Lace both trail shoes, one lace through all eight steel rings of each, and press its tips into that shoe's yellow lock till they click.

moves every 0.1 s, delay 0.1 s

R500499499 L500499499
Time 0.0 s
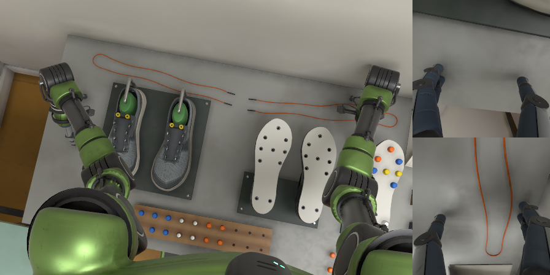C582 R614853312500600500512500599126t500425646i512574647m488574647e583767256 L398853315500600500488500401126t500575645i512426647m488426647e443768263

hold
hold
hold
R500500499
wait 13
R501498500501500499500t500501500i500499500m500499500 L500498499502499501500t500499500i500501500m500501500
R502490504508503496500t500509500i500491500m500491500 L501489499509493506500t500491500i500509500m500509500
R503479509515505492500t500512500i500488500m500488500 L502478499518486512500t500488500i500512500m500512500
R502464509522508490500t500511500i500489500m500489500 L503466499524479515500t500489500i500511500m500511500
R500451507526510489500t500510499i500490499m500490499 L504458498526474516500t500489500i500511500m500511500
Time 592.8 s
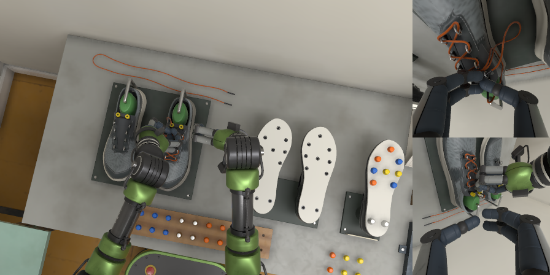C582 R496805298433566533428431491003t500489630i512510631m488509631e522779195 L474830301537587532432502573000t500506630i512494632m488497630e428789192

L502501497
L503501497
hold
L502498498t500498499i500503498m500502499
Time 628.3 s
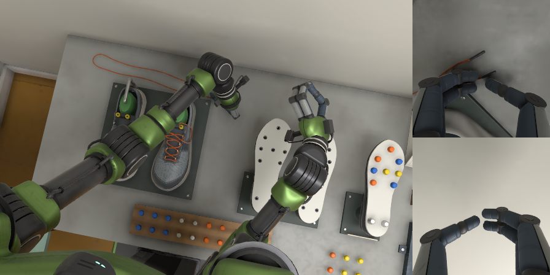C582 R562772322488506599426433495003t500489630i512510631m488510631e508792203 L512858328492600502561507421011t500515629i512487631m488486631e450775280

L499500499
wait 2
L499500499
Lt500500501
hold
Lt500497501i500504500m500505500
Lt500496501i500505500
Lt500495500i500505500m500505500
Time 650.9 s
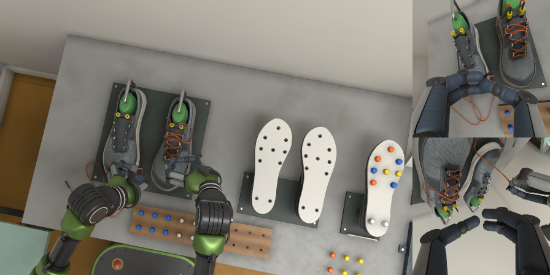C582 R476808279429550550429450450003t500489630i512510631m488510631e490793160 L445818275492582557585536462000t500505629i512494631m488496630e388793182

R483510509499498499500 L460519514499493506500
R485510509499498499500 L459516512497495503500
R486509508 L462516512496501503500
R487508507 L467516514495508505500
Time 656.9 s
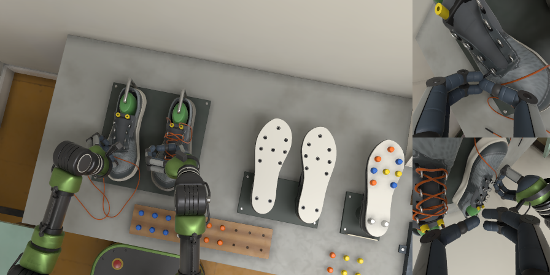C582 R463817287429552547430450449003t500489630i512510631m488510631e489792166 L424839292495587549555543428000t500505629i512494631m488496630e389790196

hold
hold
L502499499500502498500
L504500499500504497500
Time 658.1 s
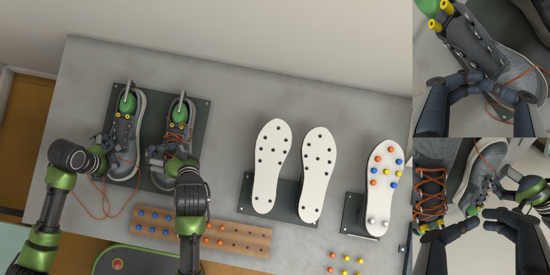C582 R463817287429552547430450449003t500489630i512510631m488510631e489792166 L427839292510587547549537421000t500505629i512494631m488496630e388790197

Lt500505501i500497500m500495501
Lt500505501i500496500m500495501
Lt500505502
Lt500504501
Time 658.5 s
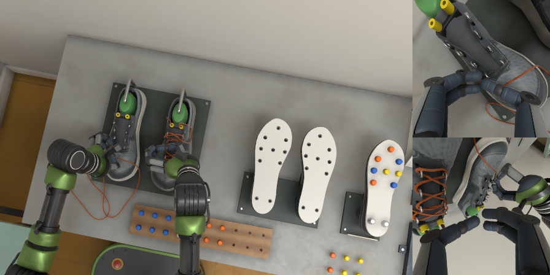C582 R463817287429552547430450449003t500489630i512510631m488510631e489792166 L427839292510587548549537421001t500509629i512491630m488491630e388790197

Lt500504501
L501499499
L500496497
L499492495
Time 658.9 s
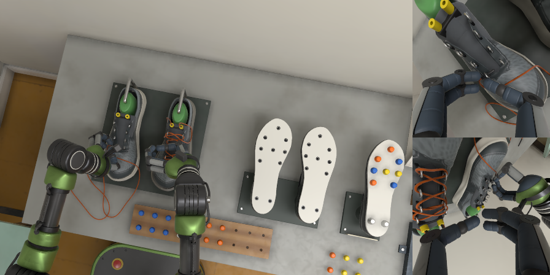C582 R463818287429552547430450449003t500489630i512510631m488510631e489792166 L427839292510587548549537421005t500513630i512490631m488490631e388790196

L499489493t500500501
L499489493t500499500
L499492495t500498500
L499496497
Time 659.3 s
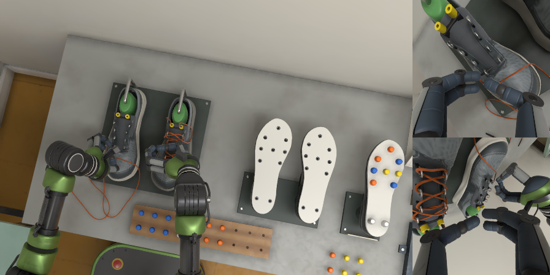C582 R463817287429552547430450449003t500489630i512510631m488510631e489792166 L427836290510587548549537421005t500512630i512490631m488490631e388791195

hold
hold
hold
hold
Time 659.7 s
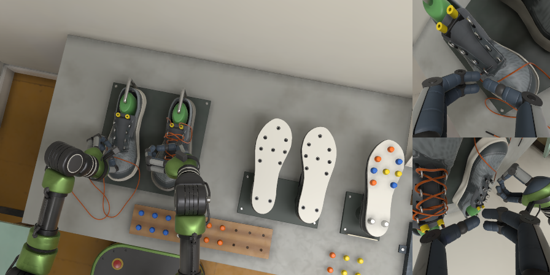C582 R463818287429552547430450449003t500489630i512510631m488510631e489792166 L427836290510587548549537421003t500511630i512490631m488490631e387791195

hold
L500499499
hold
hold
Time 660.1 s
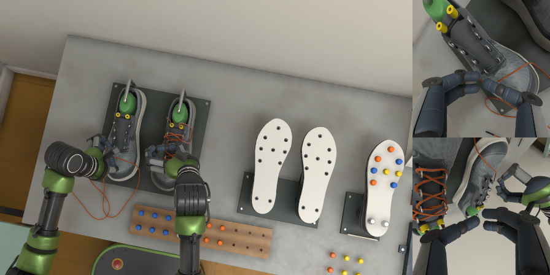C582 R463817287429552547430450449003t500489630i512510631m488510631e489792166 L427835290510587548549537421003t500511630i512490631m488490631e387791195

hold
hold
hold
hold
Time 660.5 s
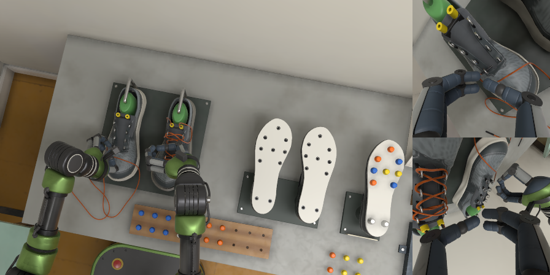C582 R463817287429552547430450449003t500489630i512510631m488510631e489792166 L427835290510587548549537421003t500511630i512490631m488490631e387791195

hold
hold
hold
hold
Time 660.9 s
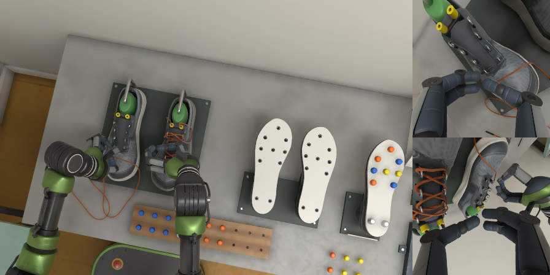C582 R463817287429552547430450449003t500489630i512510631m488510631e489792166 L427835290510587548549537421003t500511630i512490631m488490631e387791195

hold
hold
hold
hold
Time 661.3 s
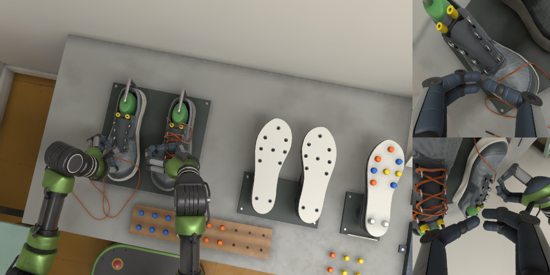C582 R463817287429552547430450449003t500489630i512510631m488510631e489792166 L427835290510587548549537421003t500511630i512490631m488490631e387791195

hold
hold
hold
hold
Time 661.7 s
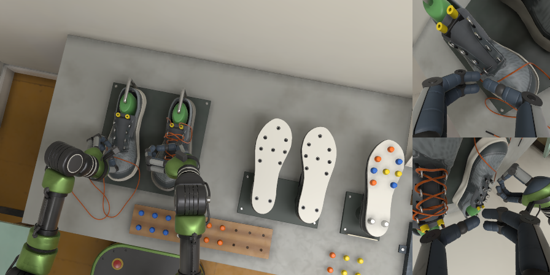C582 R463817287429552547430450449003t500489630i512510631m488510631e489792166 L427835290510587548549537421003t500511630i512490631m488490631e387791195

L499491494500501500500
L498483490502503500500
L498482489512513501500
L499488491523524503500
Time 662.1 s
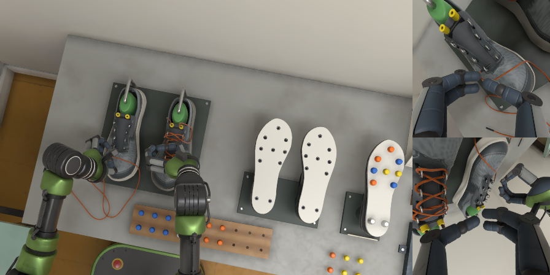C582 R463818287429552547430450449003t500489630i512510631m488510631e489792166 L427831288512586550546540421003t500511630i512490631m488490631e387791192

L500496494530534507500
L501500497532538510500
L502501499531539513500
L502502500529540516500
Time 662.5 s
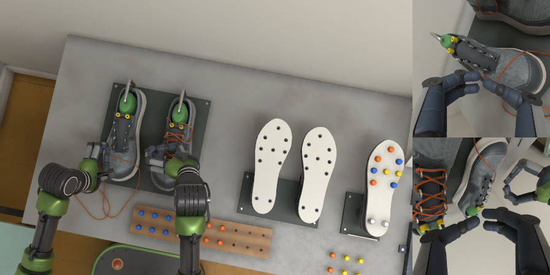C582 R463817287429552547430450449003t500489630i512510631m488510631e489792166 L427830287530566569507570429003t500511630i512490631m488490631e383793180

L502502501527540518500
L502502501526540520500
L502502501525540522500
L502502501524540524500
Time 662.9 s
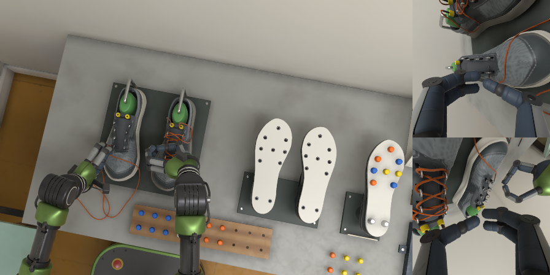C582 R463818287429552547430450449003t500489630i512510631m488510631e489792166 L429831288549554569462584462003t500511630i512490631m488490631e381794174

L502501501523539526500
L502500501521539528500
L502500501520538530500
L503500502520538530500
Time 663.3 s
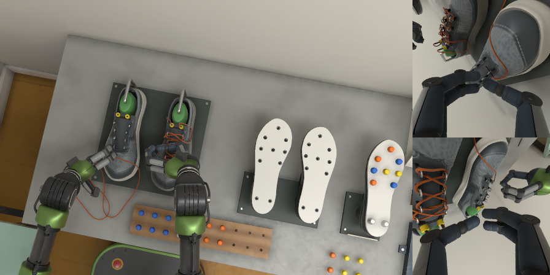C582 R463817287429552547430450449003t500489630i512510631m488510631e489792166 L429831288561556556429570508003t500511630i512490631m488490631e381794174

L503500502519537531500
L503499502518536532500
L503499501518535534500
L504499501517534534500
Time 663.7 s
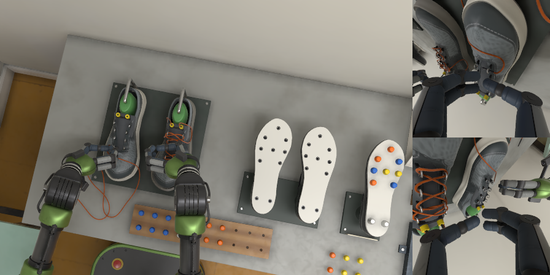C582 R463817287429552547430450449003t500489630i512510631m488510631e489792166 L430832289559569542422533553003t500511630i512490631m488490631e382794175

L505502502514529530500
L506505503511523524500
L504505502507514515500
hold
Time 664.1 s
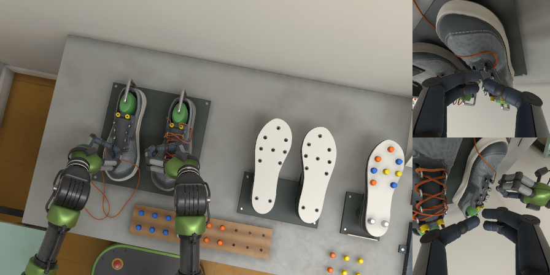C582 R463818287429552547430450449003t500489630i512510631m488510631e489792166 L432833290547580536437502577003t500511630i512490631m488490631e382794177

L501500499
hold
hold
hold
L500501499504505499500
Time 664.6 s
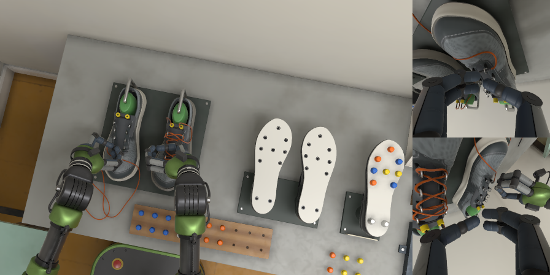C582 R463817287429552547430450449003t500489630i512510631m488510631e489792166 L432833290546581537438500578003t500511630i512490631m488490631e382794177

L501503499508510499500
L502505498511514499500
L503506498512516499500
L503506498512516499500
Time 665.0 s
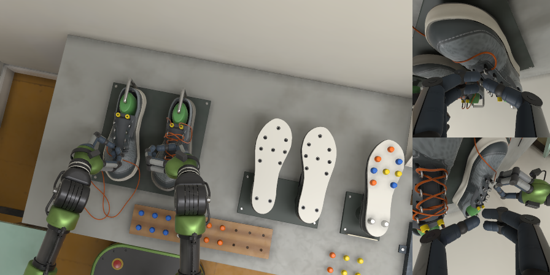C582 R463817287429552547430450449003t500489630i512510631m488510631e489792166 L433835290552577538450492586003t500511630i512490631m488490631e381794173

L503506499512515499500
L504506500509511499500
L505507502506507499500
hold
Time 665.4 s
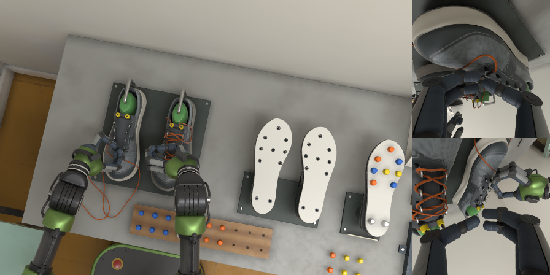C582 R463817287429552547430450449003t500489630i512510631m488510631e489792166 L435837290558572538462482591003t500511630i512490631m488490631e380794171

hold
hold
L500500499t500499499
Lt500494500i500505500m500505500
Lt500495500
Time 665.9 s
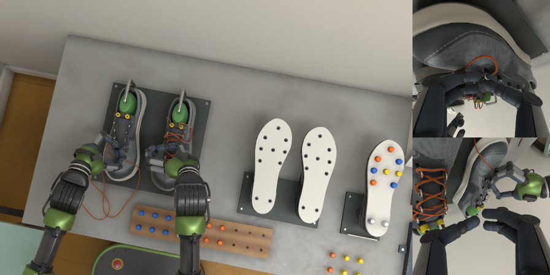C582 R463817287429552547430450449003t500489630i512510631m488510631e489792166 L435838290559571538463481591003t500511629i512490631m488490631e380794172

Lt500495500i500505500m500505500
Lt500498498i500502499m500501499
L500500500t500497497i500503498m500502498
Lt500496497i500504498m500503498
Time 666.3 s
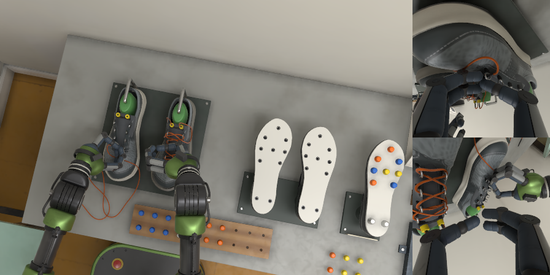C582 R463817287429552547430450449003t500489630i512510631m488510631e489792166 L435838290559571538463482591000t500506629i512494631m488495630e380794172

Lt500497499i500503499m500502500
Lt500499500m500501500
Lt500499500
hold
